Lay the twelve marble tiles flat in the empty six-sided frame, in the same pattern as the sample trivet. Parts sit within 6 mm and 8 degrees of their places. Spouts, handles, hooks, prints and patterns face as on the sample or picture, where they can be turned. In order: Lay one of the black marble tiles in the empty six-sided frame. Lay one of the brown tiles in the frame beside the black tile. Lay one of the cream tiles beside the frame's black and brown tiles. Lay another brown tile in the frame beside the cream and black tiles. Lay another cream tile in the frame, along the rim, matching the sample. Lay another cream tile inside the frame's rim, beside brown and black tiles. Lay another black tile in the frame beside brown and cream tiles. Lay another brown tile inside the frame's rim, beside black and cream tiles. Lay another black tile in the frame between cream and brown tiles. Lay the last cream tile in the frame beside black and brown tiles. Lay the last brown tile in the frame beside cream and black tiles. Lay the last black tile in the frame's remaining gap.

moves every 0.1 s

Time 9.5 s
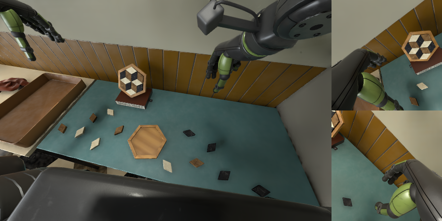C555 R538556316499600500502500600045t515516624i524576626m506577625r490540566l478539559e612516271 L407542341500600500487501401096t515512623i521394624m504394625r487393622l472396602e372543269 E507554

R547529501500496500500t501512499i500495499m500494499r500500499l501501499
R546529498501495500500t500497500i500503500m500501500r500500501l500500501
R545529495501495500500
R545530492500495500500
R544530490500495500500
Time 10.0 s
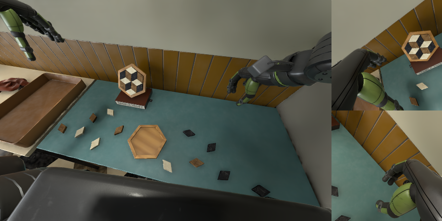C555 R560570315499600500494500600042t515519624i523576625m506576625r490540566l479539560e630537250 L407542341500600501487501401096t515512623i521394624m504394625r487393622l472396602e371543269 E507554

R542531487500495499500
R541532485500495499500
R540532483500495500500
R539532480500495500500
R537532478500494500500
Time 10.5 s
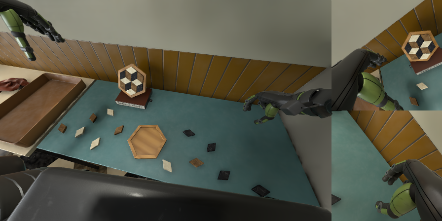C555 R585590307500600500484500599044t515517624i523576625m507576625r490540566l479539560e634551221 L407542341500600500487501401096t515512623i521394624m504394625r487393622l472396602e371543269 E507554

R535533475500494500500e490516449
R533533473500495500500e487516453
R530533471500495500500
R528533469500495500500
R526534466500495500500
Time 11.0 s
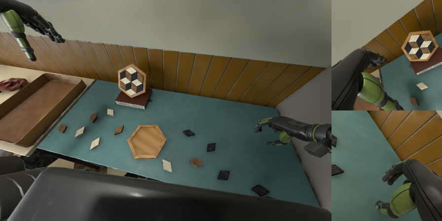C555 R601607294499600500475500597044t515517624i523576625m507576625r490540566l479539560e626558196 L407542341500600501487501401096t515512623i521394624m504394625r487393622l472396602e371543269 E507554

R522533464500495500500
R518533462500495500500e479504467
R514533461500496499500e477506467
R510532459500496499500e476506471
R504531457500496500500e474504471
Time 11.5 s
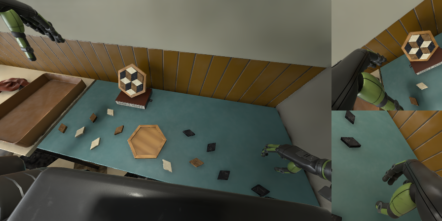C555 R612627272500600500467500594044t515517624i523576625m507576625r490540566l479539560e614561178 L407542341500600501487501401096t515512623i521394624m504394625r487393622l472396602e371543269 E507554

R499530456500496500500e474499473
R493527458500497500500e479489479
R489524461500497500500e486480486
R489517470e492479492
R492511480e496486497
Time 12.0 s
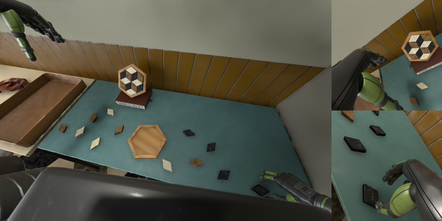C555 R609641252500600500462500593044t515517624i523576625m507576625r490540566l479539560e604555168 L407542341500600501487501401096t515512623i521394624m504394625r487393622l472396602e371543270 E507554

R495505491499499500500e499493499
R499501498e500499500
Re501500501
hold
hold
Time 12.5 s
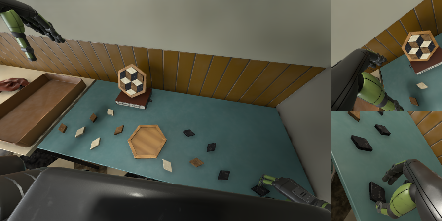C555 R607643248500600500461500592044t515517624i523576625m507576625r490540566l479539560e604553167 L407542341500600501487501401096t515512623i521394624m504394625r487393622l472396602e371543269 E507554

hold
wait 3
R501504502e505499504
R501509503e510498508
R501512503e511499509
R501512503e510501509
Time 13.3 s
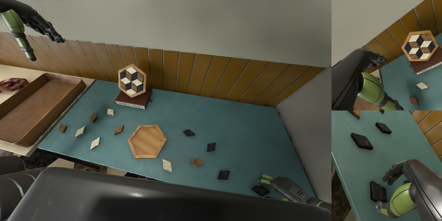C555 R607646249500600500461500592044t515517624i523576625m507576625r490540566l479539560e607553170 L407542341500600501487501401096t515512623i521394624m504394625r487393622l472396602e371543270 E507554

R500510502e507503507
R500508501e504505505
R500509500e502506502
R500511500e503508504
R500508500e503504503
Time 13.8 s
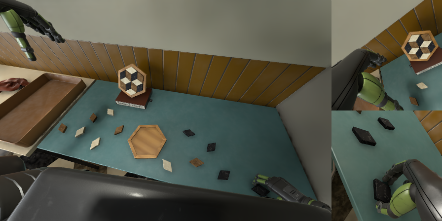C555 R607651250500600500461500592044t515517624i523576625m507576625r490540566l479539560e610555172 L407542341500600501487501401096t515512623i521394624m504394625r487393622l472396602e371543269 E507554

R500503500t500505500i500495500m500495500
R500501500i500490500m500490500
R499500500i500496500m500496500
Rt500499500i500501500m500501500
R500498500t500505500i500501500m500501500r500500499l500500499
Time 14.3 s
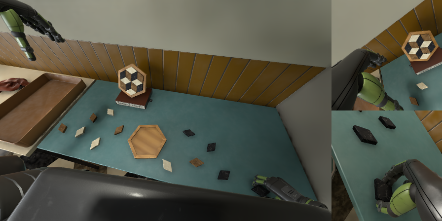C555 R607653250500600500461500592037t515519624i523572625m507572625r490540566l479539560e611555173 L407542341500600501487501401096t515512623i521394624m504394625r487393622l472396602e371543270 E507554

R500491500t501510499i500497499m500497499r500500497l501500497
R500483502t501512498i500494499m500494498
R499474511500498500500r500500497
R497469523500497501500t500511498i499493499m499493498r500500497l501500497
R489476536500496501500r500500497
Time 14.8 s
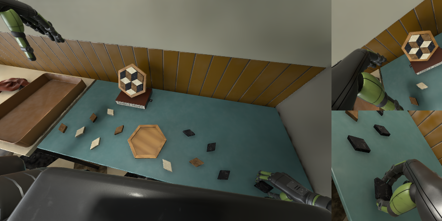C555 R606643254500600500459500591035t515522624i524572625m507572625r490540563l479539557e612550174 L407542341500600501487501401096t515512623i521394624m504394625r487393622l472396602e372543270 E507554

R480487545501496500500r500500497
R471495548501495500500t501511498m500494499r500500497l500500498e534501547
R465498546501495501500e530510548
R462498542501495501500r500501497l500501498e524515548 Le500499500
R460498538501494501500e522511554
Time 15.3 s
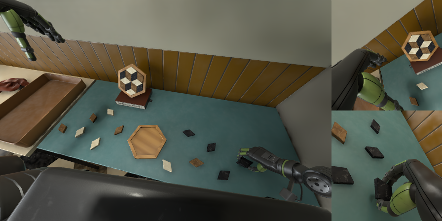C555 R592640276499600501451499587034t515521624i523571625m506571625r491540559l479539554e628552198 L407542341500600501487501401096t515512623i521394624m504394625r487393622l472396602e371543269 E507554

R458499535501494501500e518508561
R454500532501494501500r499501499l500501499e513508566
R452499529501493501500e507509566
R451499527502493501500e501510565
R450499525502493501500r500501499l500501499e495515562
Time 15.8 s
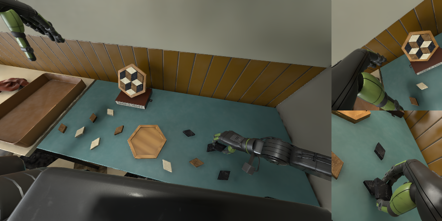C555 R568639294497600502440497580034t515521624i523571625m506571625r490541557l479541552e634556233 L407542341500600501487501401096t515512623i521394624m504394625r487393622l472396602e371543269 E507554

R449498522501493501500e488516562
R448499519501493501500e483516560
R447498518502493501500e478517557
R447498516502493501500e473516554
R447499514501492501500
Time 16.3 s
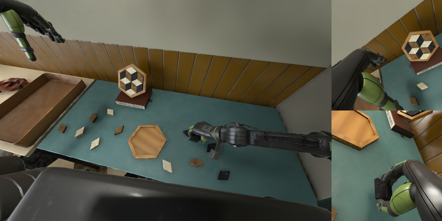C555 R536639306496600503429494570034t515521624i523571625m506571625r490542556l478542551e624565265 L407542341500600500487500401096t515512623i521394624m504394625r487393622l472396602e371543269 E507554

R446499513501492501500
R446499512501493501500
R446498511501493501500e458511541
R446499510502493501500e456507538
R446498510502494502500
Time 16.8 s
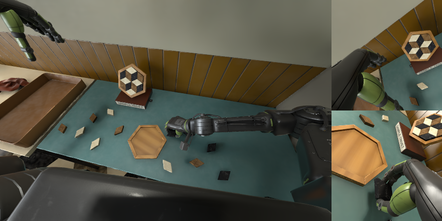C555 R507639313494600504420493560034t515521624i523571625m506571625r490542556l478542551e602571289 L407542341500600500487500401096t515512623i521394624m504394625r487393622l472396602e372543268 E507554

R446498509501494501500
R446499508501494501500
R446499509501495501500e449504521
R447500508501496501500e449503517
R451501508501496501500e451502513
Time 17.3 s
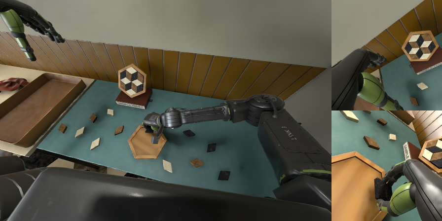C555 R477640319492600504415491551034t515521624i523571625m506571625r490542556l478542551e576574302 L407542341500600500487501401096t515512623i521394624m504394625r487393622l472396602e372543268 E507554

R463506505501497501500e463506506
R477508503e475507502
R490505501
hold
hold
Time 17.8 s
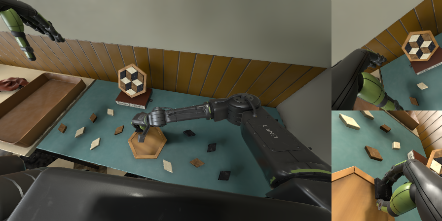C555 R465642321492600505413490549034t515521624i523571625m506571625r490542556l478542551e564576304 L407542341500600500487501401096t515512623i521394624m504394625r487393622l472396602e372543269 E507554

hold
R501499499
hold
R501499498
hold
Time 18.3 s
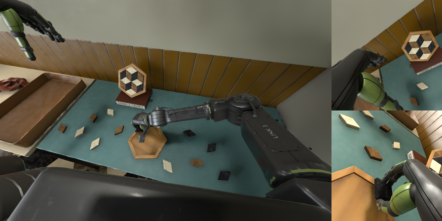C555 R465642321491600505413490549034t515521624i523571625m506571625r490542556l478542551e564576303 L407542341500600500487501401096t515512623i521394624m504394625r487393622l472396602e372543269 E507554

hold
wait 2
Li501500500r500508501l500501501
Li502500500m501500500r500538496l502520507
Lm502500500r502563471l505552499
Li502500500r502555450l507563472
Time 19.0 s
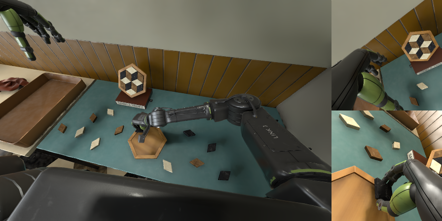C555 R465642321491600505413490549034t515521624i523571625m506571625r490542556l478542551e564576303 L407542341500600500487501401096t515512623i523395624m505394625r487431617l473417609e372543269 E507554

Lr502529454l505543453
Lr501507474l502516460
Lr501501493l500501483
Rt500512498i500495499r500501499 Lr501500498l501500497
R502500499501499500500 Lt500489501i500515501m500512500r500499495l501499496
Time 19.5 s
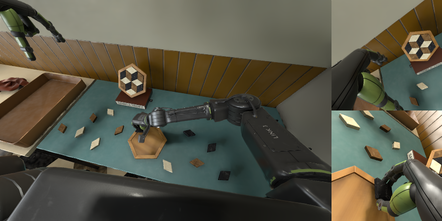C555 R465642321491600505413490549034t515521624i523571625m506571625r490542556l478542551e564576303 L407542341500600500487501401096t515512623i524395624m506394625r490461571l479462563e372543269 E507554

R503502499501498499500 Lt500488501
R503506499501498499500 Lt500487501i500513500m500512500
R501509499 Lt500488500i500510500m500512500
R501510499 Lt500487500i500512500m500512500
R501508500 Lt500488500i500512500m500512500
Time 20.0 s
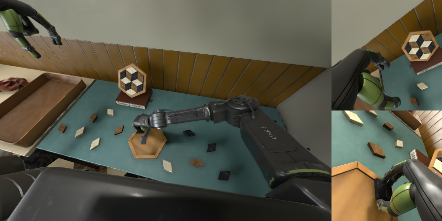C555 R466647321492600506412491547034t515522624i524571625m506571625r490543556l478542551e564578303 L407542341500600500487501401064t515493624i524416626m506413625r490460566l479460559e372543269 E507554

R501505500 Lt500489500i500504500m500511500
R501502500 Lt500496500i500504500m500505500
Lt500497500i500502500m500504500
R500499499 Lt500498500
Rt500506499i500497500m500497499 Lt501486498i499508499m500508498r500500498l500500499
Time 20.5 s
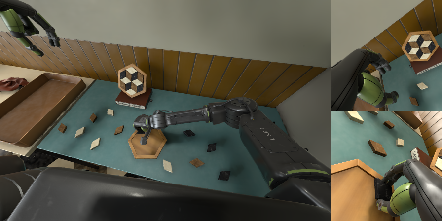C555 R466648321492600506412490547034t515521624i524571625m506571625r490543556l478542551e564579302 L407542341500600500487501401046t515484624i524423625m506423625r490460566l479460559e372543269 E507554

R499498500t501500500i500499500m500499500 Lt500495499i500503499m500503499r500500499l500501500
Rt500498500i500502500m500502500 Lt500501500i500499500m500499500r500500501
Rt500496500i500504500m500504500 Lr500500501
R501494499i500505500m500505500 L499502498
R501487499i500503500r500500501 L496508497
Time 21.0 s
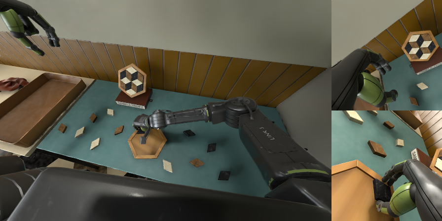C555 R465647322492600506412490547042t515518625i524575626m507575626r490543556l478542551e564579303 L407542341500600500487501401042t515482624i524424625m506424625r490460566l479461559e372543268 E507554

R505478499t500491500i500510500m500510500r500499502l501498503 L489518496500501500500t500501500
R513467498r500498506l500498505 L482528494500503500500
R526466497500501500500r500499504l500499504e526474503 L476536493500503500500
R541474496500503500500r500499507l500499502e538476498 L474541492500504500500
R551482496499505500500l500500502e546484491 L473542492500504500500
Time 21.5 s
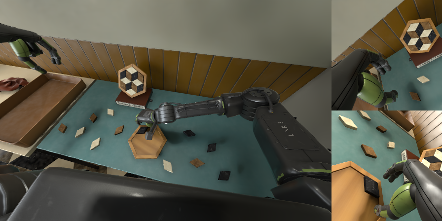C555 R476633321492599506413490549060t515509625i524584626m507584625r490541561l478540555e576569303 L396559338500600500482500402043t515482624i524424625m506424625r490460566l479461559e368549254 E507554

R554486496499506499500r500499505 L472543493501504500500
R554487496499507499500 L472543493501505500500
R553488496499508499500l501500502 L471543492500505500500
R553487496499509499500e544487475 L472543492500506500500
R553487496498510499500e543484472 L472543493500506500500
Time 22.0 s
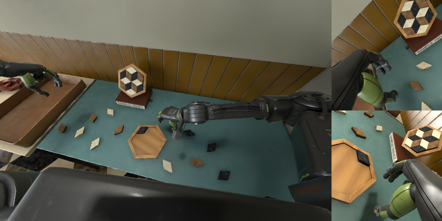C555 R504627319494600506421491561061t515509624i524584626m507585625r490540566l479539558e601563292 L380584335501600500473500404043t515482624i524424625m506424625r490460566l479461559e367552239 E507554

R554488496498510499500l500500501e541484468 L472543493500505501500
R554488496499511499500l500500501e538484465 L472543493500505501500e501505495
R553487495499511499500 L472543493501506500500
R553487495498511499500 L471543493501506500500
R553487496498511499500 L471543492500506501500
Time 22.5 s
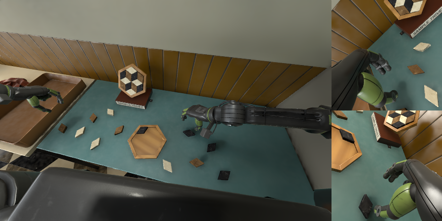C555 R533620317496600505435494576061t515509624i524584626m507585625r490540566l479539559e622555272 L364608333501600500463500407043t515482624i524424625m506424625r490460566l479461559e367553237 E507554

R553488496498511499500 L472543493500505501500
R553488496499512499500 L473543493500505500500
R553487496499512499500 L473543493500505500500
R553488496498511499500 L473541493500504501500
R552488497498510499500 L473539493500504501500
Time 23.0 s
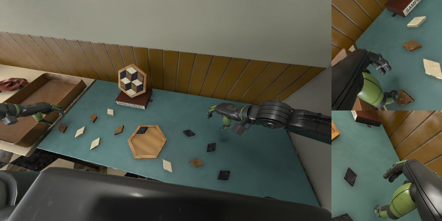C555 R562614315498600503453497588061t515509624i524584626m507585625r490540566l479539559e633552245 L349632329501600499455500411043t515482624i524424625m506424625r490460566l479461559e367554249 E507554

R545489497499508499500 L477529495501503501500
R530493498499506499500 L486514499
R520496499500504499500 L494505500
R516496499500503500500 L498504499e501503504
R515496498500503500500 L498504499500501500500e501506503
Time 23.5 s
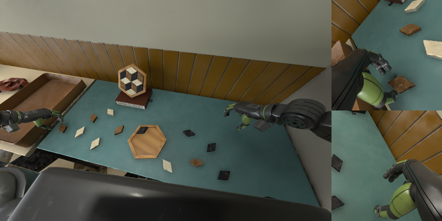C555 R578610314499600502462498593061t515509624i524584626m507585625r490540566l479539559e634552231 L342641328500600500453500412043t515482624i524424625m506424625r490460566l479461559e369555260 E507554

R515496498 L497503498e501507502
R516496498499502500500 L497503498e501506503
R522495498499504500500e500498494 L498503498e501508499
R537491498500506499500
R549489496500507499500
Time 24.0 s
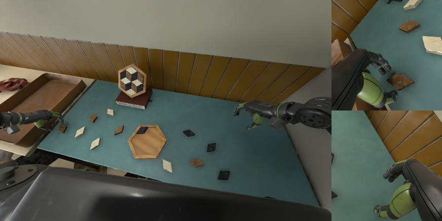C555 R587608314499600501467499595061t515509624i524584626m507585625r490540566l479539559e634552224 L340644328500600500452500412043t515482624i524424625m506424625r490460566l479461559e369559260 E507554

R552489495499507500500
R546489496499506500500
R536491498499504500500
R523494499
R511497499500501499500
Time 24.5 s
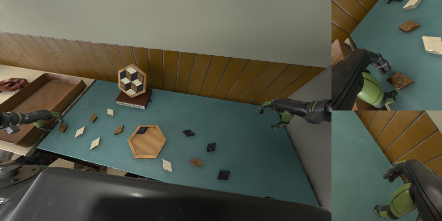C555 R611602312499600500477500597061t515509624i524584626m507585625r490540566l479539559e633554215 L340644328500600500452500412043t515482624i524424625m506424625r490460566l479461559e369559260 E507554

hold
L500499499
hold
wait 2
R500500500 L501498499
hold
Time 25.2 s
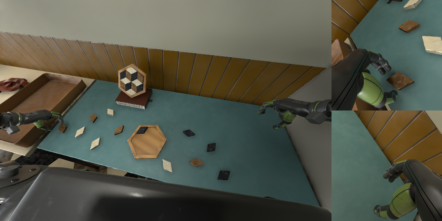C555 R612602312500600500478500598061t515509624i524584626m507585625r490540566l479539559e633554215 L340644328500600500452500412043t515482624i524424625m506424625r490460566l479461559e369559260 E507554

R501500500
hold
hold
L502503501
L503508501500501500500
L504510501
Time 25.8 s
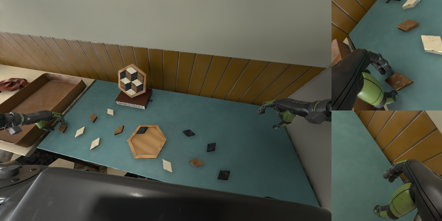C555 R612602312500600500478500598061t515509624i524584626m507585625r490540566l479539559e633554215 L341646328500600500452500413043t515482624i524424625m506424625r490460566l479461559e369560261 E507554

L503509501500501501500
L502508501
L501507500
L501509500
L501510500
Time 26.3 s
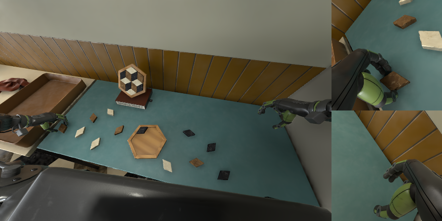C555 R612602312500600500478500598061t515509624i524584626m507585625r490540566l479539559e633554215 L341651328500600500451500413043t515482624i524424625m506424625r490460566l479461559e370564263 E507554

L500507500
L500503499t500495500i500505500m500506500
L500500499m500510500
L500499500i500505500m500505500e500505498
Lt500501500i500505500m501500500
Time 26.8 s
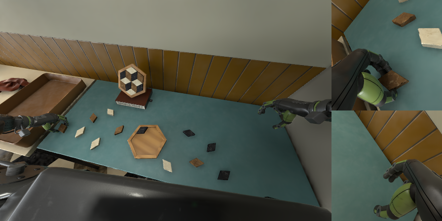C555 R612602312500600500478500598061t515509624i524584626m507585625r490540566l479539559e633554215 L341653329500600500451500413036t515480624i524428625m506429626r490460566l479461559e371567264 E507554

L500497499i500505500
L500490500t500497499i500501499m500503499
L501482500t501490499i500502499m500505499r500499498l500499498
L508471498500502500500t501485498i499503499m499507499r500500497l501500497
L519464496500503500500t501487498
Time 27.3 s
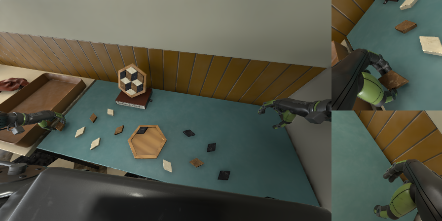C555 R612602312500600500478500598061t515509624i524584626m507585625r490540566l479539559e633554215 L343645328500600500449499414035t515479624i524429625m506429626r490460564l479461557e369561260 E507554

L535472494500504501500i499506499m500507498r500500497l501499497
L549485492499505501500r500500497l501499497
L557495490499506500500
L557498491499507500500r500500497l500500498
L557499491499508500500
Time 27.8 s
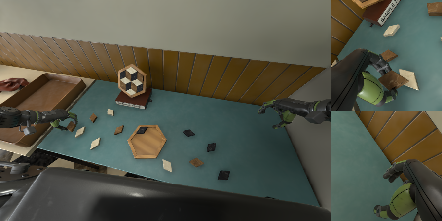C555 R612602312500600500478500598061t515509624i524584626m507585625r490540566l479539559e633554215 L370639324497600498441497420034t515479624i524429625m507430625r490460560l479460554e367543251 E507554

L557499491499508500500r500499497l500500498
L557499491499508501500
L557499490499508501500
L557498491499508501500r500499498l500499499
L557499491498508501500
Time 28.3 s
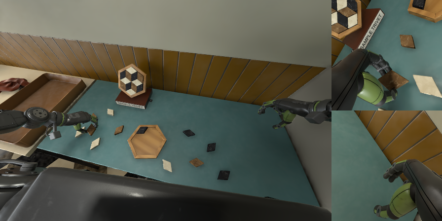C555 R612602312500600500478500598061t515509624i524584626m507585625r490540566l479539559e633554215 L400639319494600497429494429034t515479624i524429625m507430625r490459557l479460552e368538252 E507554

L556500491498508500500
L554500491499508500500t500489498r499499499l500499499
L554499491499508500500
L554499491499507501500
L554500491499506501500
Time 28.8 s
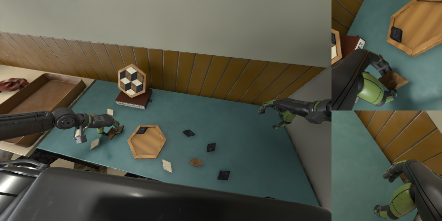C555 R611602312500600500478500598061t515509624i524584626m507585625r490540566l479539559e633554215 L429639313492600495420491441034t515479624i524429625m507430625r490458556l478458551e368545258 E507554

L554500492499505501500
L553499492500505501500
L551500492500505500500e519571506
L541502493500504500500
L529504496
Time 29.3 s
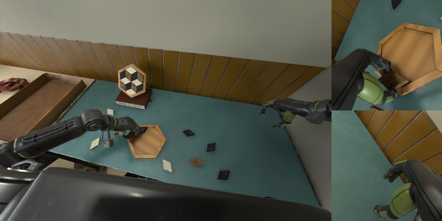C555 R611602312500600500478500598061t515509624i524584626m507585625r490540566l479539559e633554215 L455640310491599495416489447034t515479624i524429625m507430625r490458556l478458551e374582259 E507554

L516504497500501500500
hold
hold
hold
hold
hold
